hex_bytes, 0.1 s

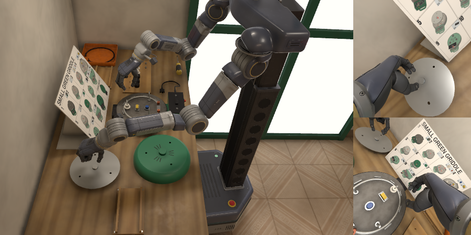R -153 930 1166, 0 100 0, -88 0 -47, 28, tips 15 25 124, 24 68 125, 6 69 125, -10 40 66, -22 39 60. L -252 1004 786, 0 100 0, 98 0 -18, 34, tips 14 -23 125, 24 -71 126, 6 -72 125, -10 -40 66, -22 -39 59. Base. Camera 1092, 5 69 72, 100 -8 0

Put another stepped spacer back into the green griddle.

6D575880D7FB7FC87FB528008008008008008008008008008008008008008008008058027FD800800800A66800800800800800800800800800800800800800800800800800800
